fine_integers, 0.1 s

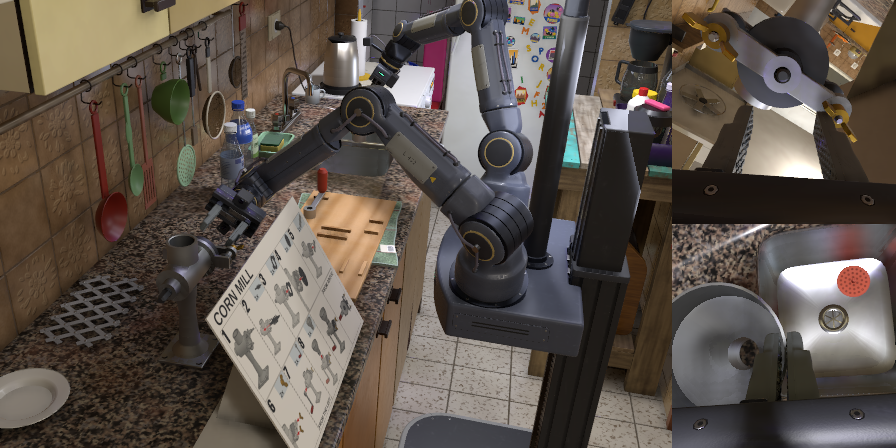R 477 -525 209, 50 7 -86, 1 -100 -8, 4. L 573 332 199, -1 100 1, -87 -1 -49, 46. Base. Camera 69 1459 853, 21 -86 -46, -97 -25 3
47662,-52540,20890,-29583,97,-7944,422,57267,33223,19884,-14124,8090,8350,4591,0,0,0

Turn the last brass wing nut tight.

47740,-52535,20891,-29558,107,-7941,0,57413,33214,17920,-14540,7038,7143,4580,14,-9,-4
